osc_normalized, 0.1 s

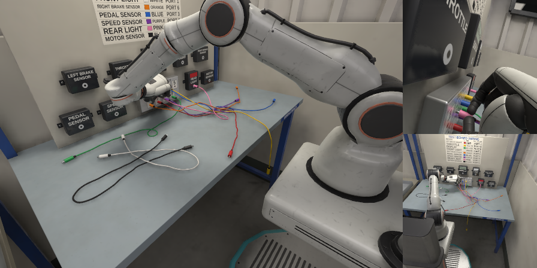R 835 -37 95, 43 -49 -76, -3 -85 53, 0, tips 25 53 154, 26 78 157, 9 64 89, -14 61 79, -31 59 72. Base. Camera 86 503 422, 57 -64 -52, -76 -65 -2

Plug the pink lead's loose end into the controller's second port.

[0.002, -0.001, 0.003, 0.000, 0.000, 0.000, 1.00, 0.000, -0.018, 0.010, -0.003, 0.016, 0.010, 0.000, 0.000, 0.000, 0.000, 0.000, 0.000, 0.000, 0.000, 0.000, 0.000, 0.000, 0.000]
